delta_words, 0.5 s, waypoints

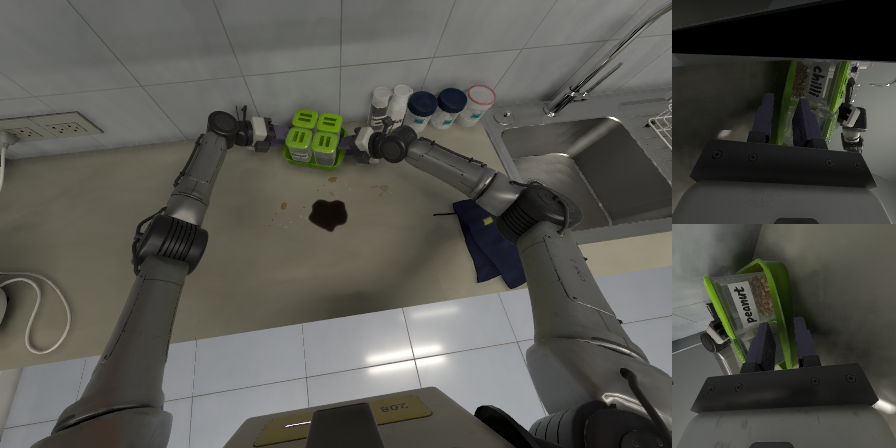R 32 550 464, -73 55 41, 56 82 -11, 26. L -162 548 502, 80 50 35, 56 -82 -11, 26. Base. Camera 1432, 0 93 36, 100 0 0

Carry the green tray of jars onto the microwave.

R right 0 close 26 L right 0 close 26 B500501500
